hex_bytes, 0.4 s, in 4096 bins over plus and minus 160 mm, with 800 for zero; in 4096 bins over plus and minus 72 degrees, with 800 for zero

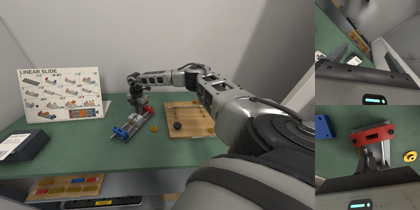R -111 411 490, 0 100 0, 86 0 -51, 9. L -451 142 13, 0 100 0, -73 0 -68, 110. Base. Head -43 36. Camera 443, 0 59 81, 100 0 0

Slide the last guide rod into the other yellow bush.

87A8027F5800800800FF5800800800800800800000800800800800800
